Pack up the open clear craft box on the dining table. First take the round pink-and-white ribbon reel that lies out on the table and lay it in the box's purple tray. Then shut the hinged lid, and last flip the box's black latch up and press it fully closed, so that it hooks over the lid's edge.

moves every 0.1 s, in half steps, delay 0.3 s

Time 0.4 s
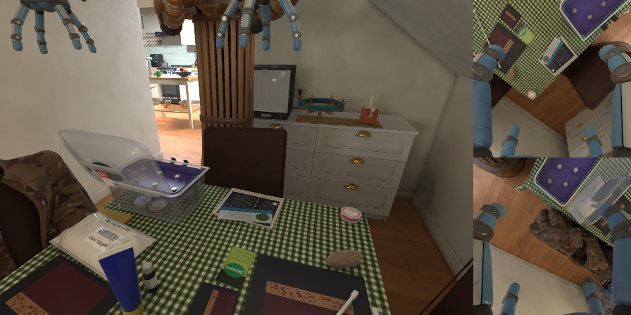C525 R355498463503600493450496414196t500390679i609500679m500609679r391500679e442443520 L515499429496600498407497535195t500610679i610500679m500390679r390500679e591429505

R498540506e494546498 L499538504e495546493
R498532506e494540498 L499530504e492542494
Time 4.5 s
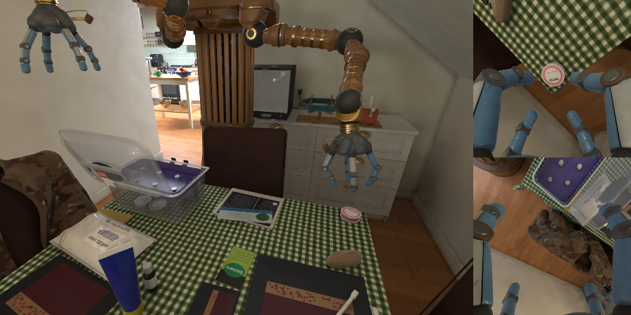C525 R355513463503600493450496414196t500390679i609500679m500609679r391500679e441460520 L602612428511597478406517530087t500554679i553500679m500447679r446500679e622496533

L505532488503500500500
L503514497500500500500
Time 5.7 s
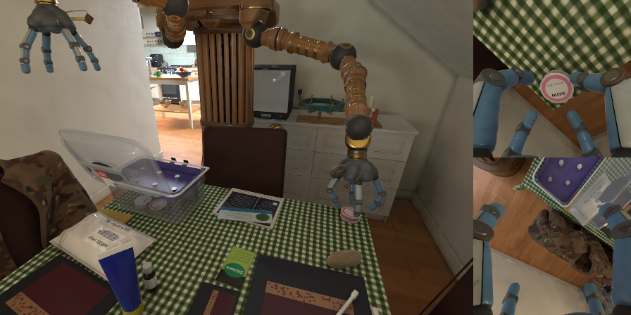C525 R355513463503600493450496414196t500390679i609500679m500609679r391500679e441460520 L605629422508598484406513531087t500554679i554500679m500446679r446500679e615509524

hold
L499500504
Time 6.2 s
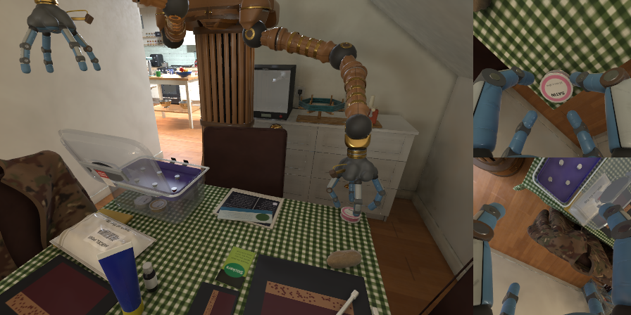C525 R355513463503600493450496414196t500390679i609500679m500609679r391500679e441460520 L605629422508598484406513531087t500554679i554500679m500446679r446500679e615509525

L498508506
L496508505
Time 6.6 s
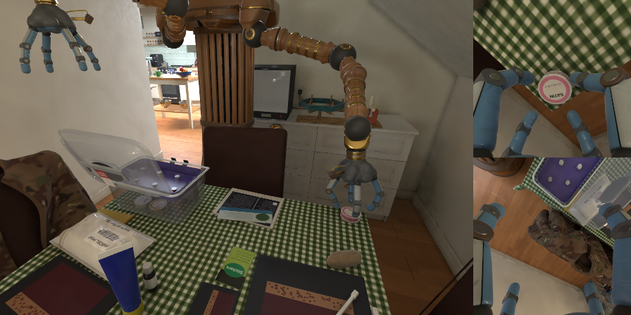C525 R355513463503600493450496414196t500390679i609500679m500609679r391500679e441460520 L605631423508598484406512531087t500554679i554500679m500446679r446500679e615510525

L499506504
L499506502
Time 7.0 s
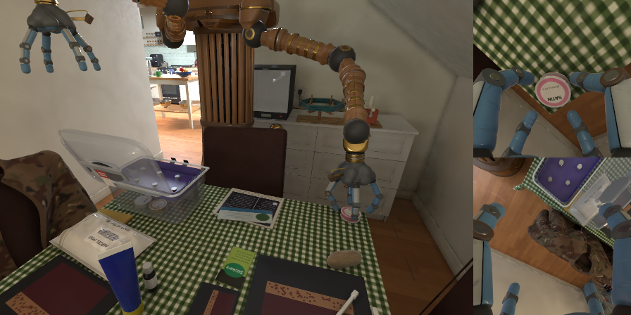C525 R355513463503600493450496414196t500390679i609500679m500609679r391500679e441460520 L605634423508598484406512531087t500554679i554500679m500446679r446500679e614512524

L499508504
L500508503
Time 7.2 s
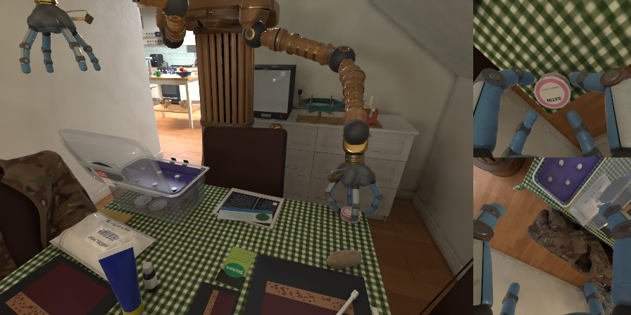C525 R355513463503600493450496414196t500390679i609500679m500609679r391500679e441460520 L605634423508598484406513531087t500554679i554500679m500446679r446500679e614512524

L499508502
L500496503
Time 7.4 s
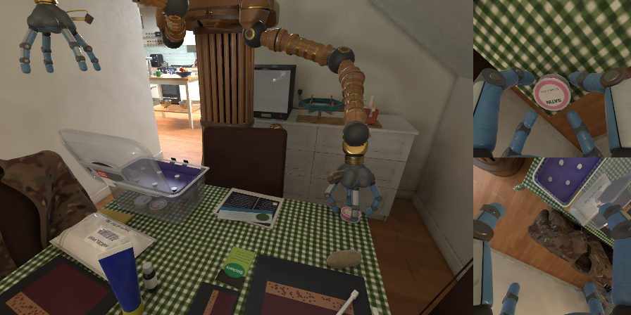C525 R355513463503600493450496414196t500390679i609500679m500609679r391500679e441460520 L605636423508598484406512531087t500554679i554500679m500446679r446500679e613513524

L500496503t500501500
hold
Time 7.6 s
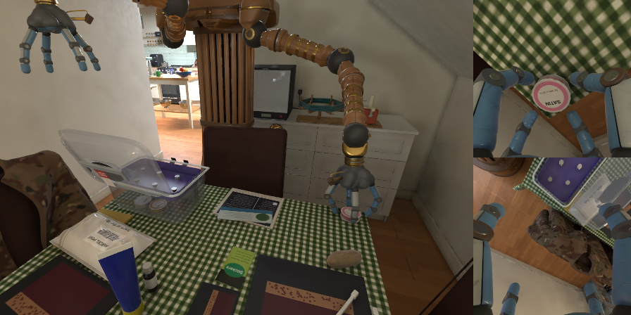C525 R355513463503600493450496414196t500390679i609500679m500609679r391500679e441460520 L605637423508598484406512531087t500553679i554500679m500446679r446500679e613514524

hold
hold
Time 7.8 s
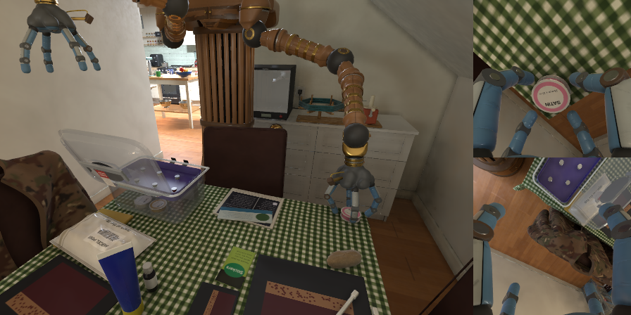C525 R355513463503600493450496414196t500390679i609500679m500609679r391500679e441460520 L605637423507598484406512531087t500553679i554500679m500446679r446500679e613514524

hold
Lt500499500i499500500m500501500r501500500
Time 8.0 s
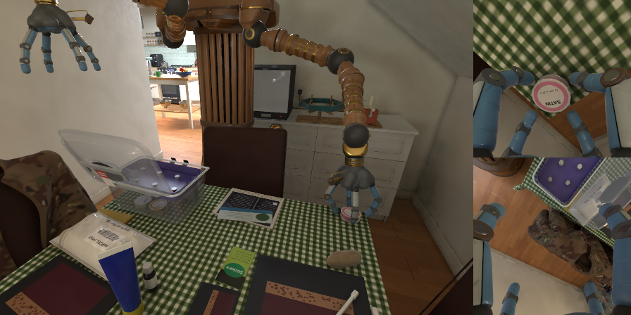C525 R355513463503600493450496414196t500390679i609500679m500609679r391500679e441460520 L605637423507598484406512531087t500553679i554500679m500446679r446500679e613514524

Lt500493500i493500500m500507500r507500500
Lt500488500i488500500m500512500r512500500
L499496502t500488500i488500500m500512500r511500500
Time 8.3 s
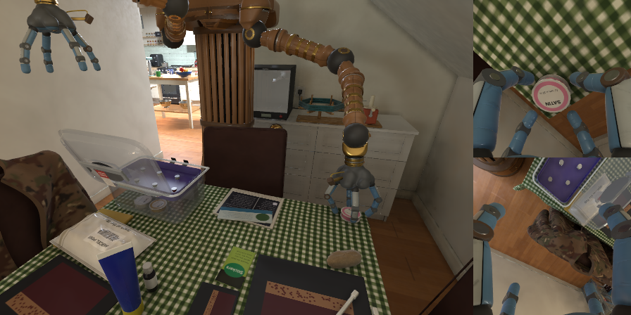C525 R355513463503600493450496414196t500390679i609500679m500609679r391500679e441460520 L605637423508598484406512531087t500553679i554500679m500446679r446500679e613514524

Lt500488500i488500500m500512500r512500500
Lt500498499i497500499m500503499r503500499
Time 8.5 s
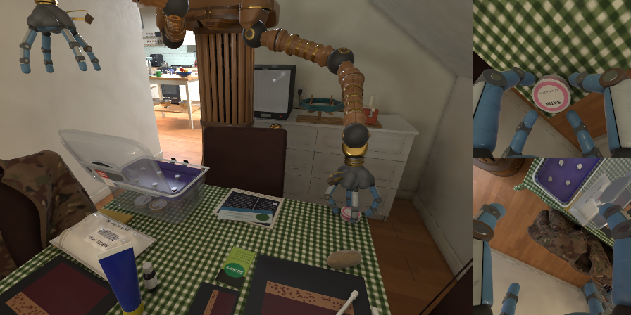C525 R355513463503600493450496414196t500390679i609500679m500609679r391500679e441460520 L605637423508598484406512531080t500549679i550500679m500450679r450500679e613514524

Lt500495497i492500496m500509496r508500497
Lt500490495i485500493m500516493r514500494
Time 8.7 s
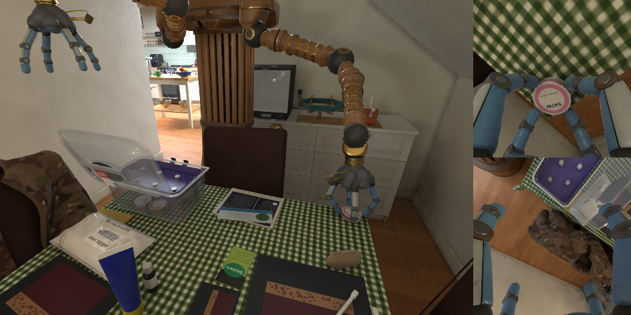C525 R355513463503600493450496414196t500390679i609500679m500609679r391500679e441460520 L605637423508598484406512531065t500542679i543500679m500457679r457500679e613514524

Lt500489495i483500493m500517493r515500494
Lt500489496i485500494m501516494
hold
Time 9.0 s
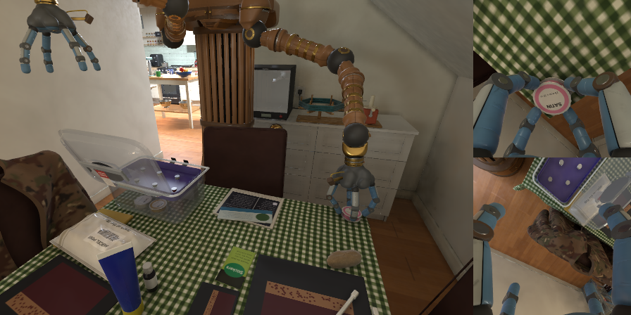C525 R355513463503600493450496414196t500390679i609500679m500609679r391500679e441460520 L605637423508598484406512531063t500541679i542500679m500458679r459500678e613514524

hold
hold
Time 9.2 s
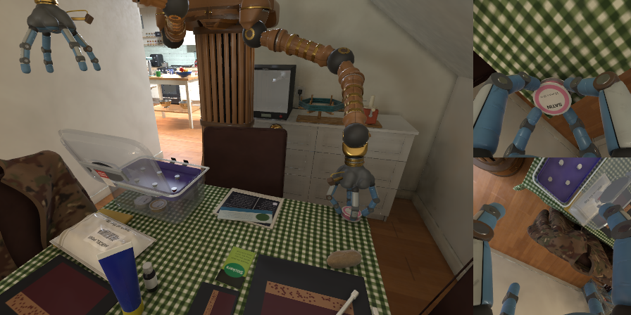C525 R355513463503600493450496414196t500390679i609500679m500609679r391500679e441460520 L605637423508598484406512531061t500540678i541500678m499459678r460500678e613514524

L495486503498500499500
L489470504496502499500
L483444504493504496500
L475422505488506495500
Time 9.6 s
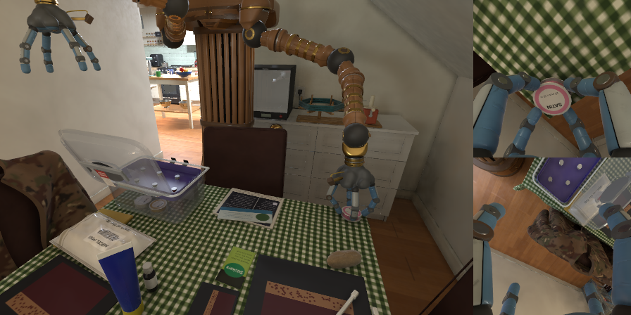C525 R355513463503600493450496414196t500390679i609500679m500609679r391500679e441460520 L605637423508598484406512531061t500540678i541500678m500459678r460500678e613514524

L464408506487508494500
L453408510487508494500
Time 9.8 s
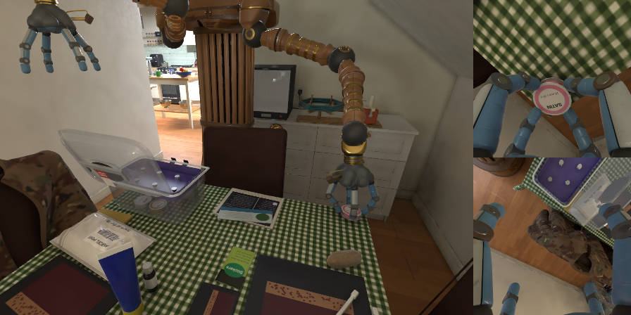C525 R355513462503600493450496414196t500390679i609500679m500609679r391500679e441459520 L604634423508598483406513531061t500540678i541500678m500459678r460500678e614512525

L436416511490510497500
L424428512491512498500e506466502
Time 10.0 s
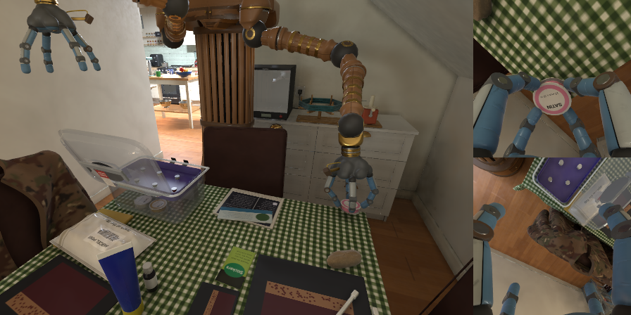C525 R355513463503600493450496414196t500390679i609500679m500609679r391500679e441459520 L601626423510597478407517533061t500540678i541500678m500459678r460500678e617505527

L413444513494514498500e498478493
L406456515496516499500e490484481
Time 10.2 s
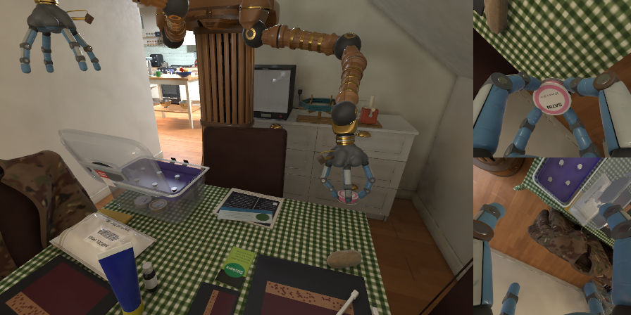C525 R355513463503600493450496414196t500390679i609500679m500609679r391500679e441459520 L596616424512595473409521535061t500540678i541500678m500459678r460500678e620498529

L399466517498516499500i485501495m502516494r515499494e485490474
L398472519500516500500e480492468
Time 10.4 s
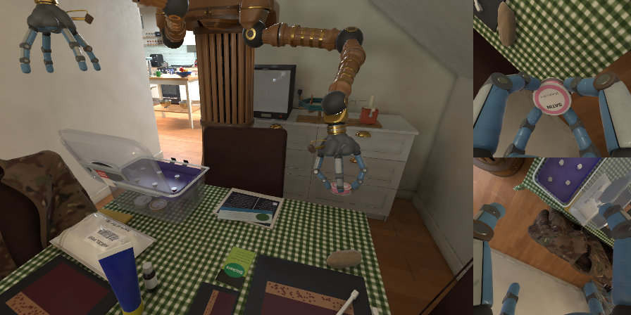C525 R355513463503600493450496414196t500390679i609500679m500609679r391500679e441460520 L588608424511594469410523538061t500540678i541500678m500459678r460500678e621493531

L398474519500516500500e479496466
L398474519499516502500e476496464
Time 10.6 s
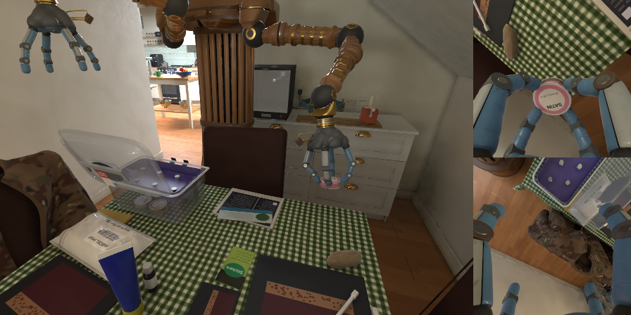C525 R355513463503600493450496414196t500390679i609500679m500609679r391500679e441459520 L578603426510594466413525543061t500540678i541500678m500459678r460500678e621491529

L398476519499514502500e474498462
L398474519500514500500
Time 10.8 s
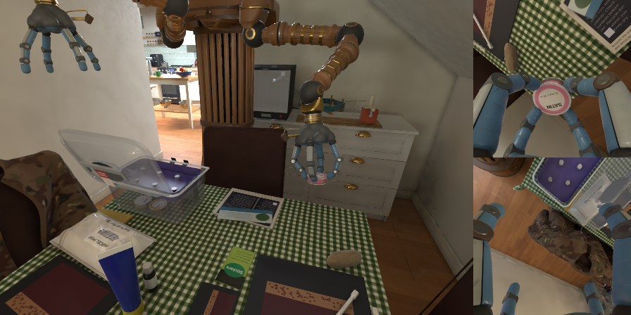C525 R355513463503600493450496414196t500390679i609500679m500609679r391500679e441459520 L567600427509594466416525548061t500540678i541500678m500459678r460500678e619490527

L398476519500516500500m500516494r513500495
L398476519500516500500
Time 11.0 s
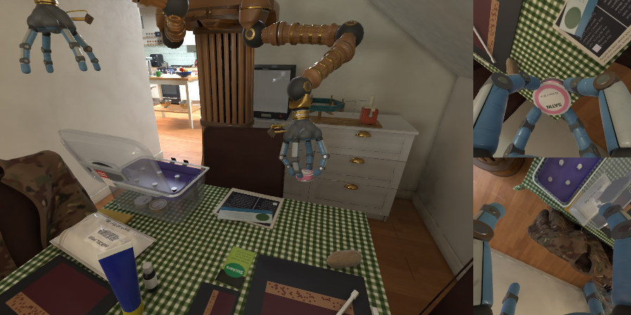C525 R355513463503600493450496414196t500390679i609500679m500609679r391500679e441460520 L556598429506593465419525553061t500540678i541500678m501459678r460500678e617489523

L398476519500516500500
L398474519499516502500
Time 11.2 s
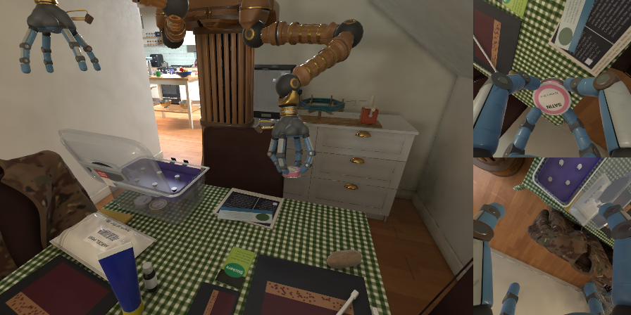C525 R355513463503600493450496414196t500390679i609500679m500609679r391500679e441460520 L545595431505593464422526557061t500540678i541500678m501459678r460500678e614488519

L398474519499516502500
L399478520500516500500
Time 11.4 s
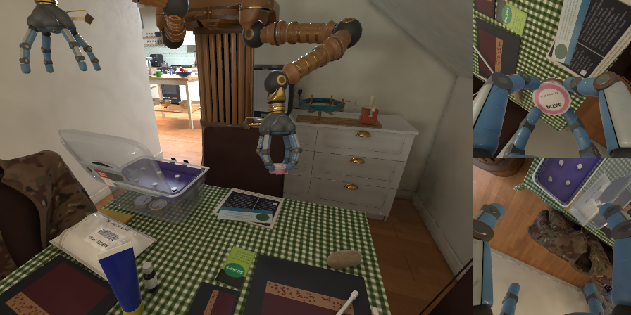C525 R355513463503600493450496414196t500390679i609500679m500609679r391500679e441460520 L533593432503593464425526561061t500540678i541500678m500459678r460500678e610487514

L398482521500514500500
L397484520500514500500e442510451
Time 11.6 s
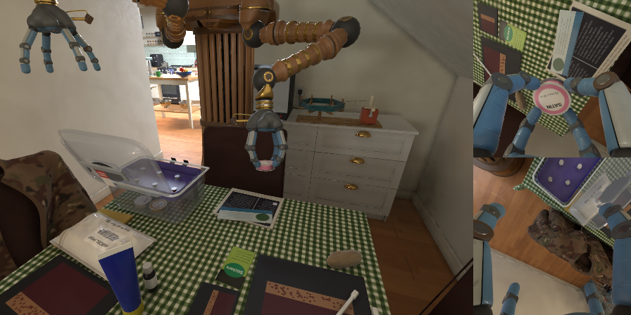C525 R355513463503600493450496414196t500390679i609500679m500609679r391500679e441460520 L522590434500593463429526566061t500540678i541500678m500459678r460500678e606487509

L397486520500516500500e436512451
L397488523500516500500e435508453
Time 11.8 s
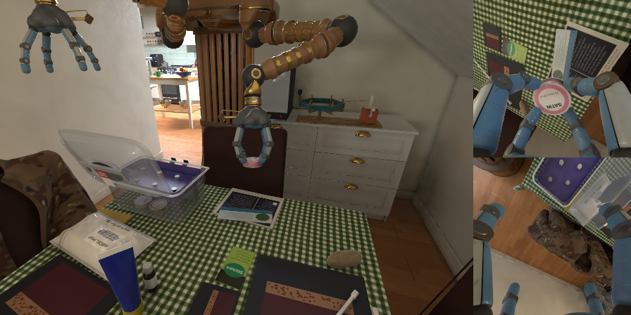C525 R355513463503600493450496414196t500390679i609500679m500609679r391500679e441460520 L511588436498593463433526570061t500540678i541500678m500459678r460500678e601486504

L397492523502514501500e431512455
L397496523502514501500
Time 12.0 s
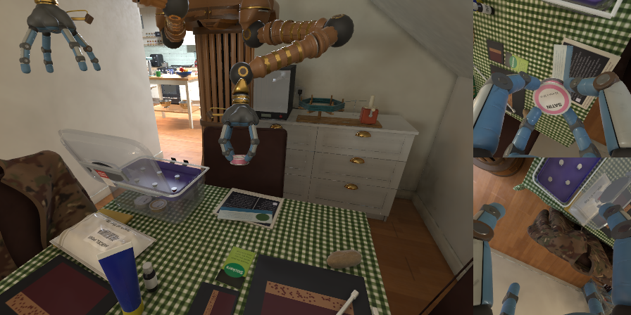C525 R355513463503600493450496414196t500390679i609500679m500609679r391500679e441460520 L500586438496593463437526573061t500540678i541500678m500459678r460500678e595486499

L397498523500514500500
L397500526500514500500
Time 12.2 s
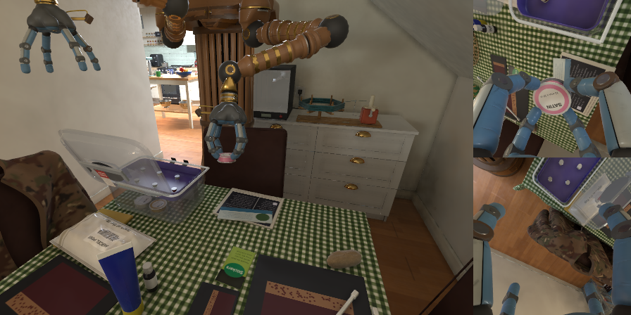C525 R355513463503600493450496414196t500390679i609500679m500609679r391500679e441460520 L488585440494593464442526577061t500540678i541500678m500459678r460500678e587487493

L396500524502514501500
L398502524503514500500
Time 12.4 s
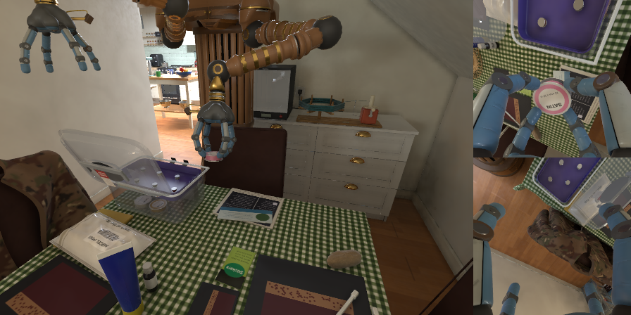C525 R355513463503600493450496414196t500390679i609500679m500609679r391500679e442459520 L477585442492593465446525580061t500540678i541500678m500459678r460500678e580488488

L404502524501512498500
L414500522500512500500
